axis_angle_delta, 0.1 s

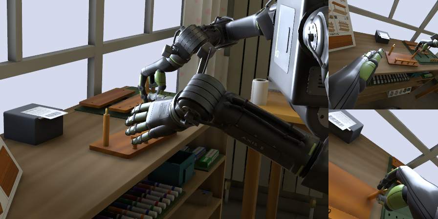R 409 -257 96, 5 -3 -100, 86 -50 6, 12, tips 15 33 124, 24 58 126, 6 62 125, -10 42 56, -22 42 51. L 336 202 158, -34 -74 -58, -93 37 7, 29, tips 56 -104 74, 27 -143 97, 4 -153 102, -18 -145 97, -39 -122 87. Base. Camera 371 1247 469, 0 -97 -26, -100 -1 6

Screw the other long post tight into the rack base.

right position: -0.1 -0.2 -0.1; rotation: 0.00 0.00 1.00 25.5; gripper: 2.7; thumb: 0.0 -0.8 0.0; index: 0.0 1.0 0.0; middle: 0.0 0.6 0.0; ring: 0.0 -0.1 0.2; little: 0.0 -0.2 0.4
left position: -0.1 -0.1 0.1; thumb: 0.0 0.0 0.1; index: 0.0 0.1 0.1; middle: 0.0 0.0 0.1; ring: 0.0 0.0 -0.1; little: 0.0 -0.2 -0.3
base: 0.0 0.0 0.0
